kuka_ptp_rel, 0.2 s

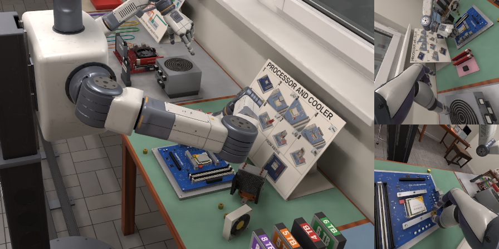R joints 74 23 -93 78 -65 73 94, 484 -29 49, 0 -1 -100, -68 73 0, 2, tips 13 34 125, 18 56 126, 6 45 63, -10 43 56, -22 42 51. L joints 32 51 -4 111 79 -91 -47, 519 319 242, 32 12 -94, -34 94 0, 65, tips 15 7 124, 15 -101 125, 6 -44 74, -10 -40 66, -21 -39 60. Torso joints 663. Camera -166 -1168 1008, 37 74 -56, 92 -39 8

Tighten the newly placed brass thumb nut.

R: PTP_REL {A1 -0.12, A2 0.16, A3 0.10, A4 0.07, A5 0.07, A6 -0.39, A7 0.39}
R: GRIP(0.0)
R: SET_thumb({thumb_x 1.8, thumb_y -0.1, thumb_z -0.1})
L: PTP_REL {A1 -0.02, A2 -0.01, A3 0.01, A4 -0.10, A5 0.01, A6 0.02, A7 -0.09}
L: GRIP(64.4)
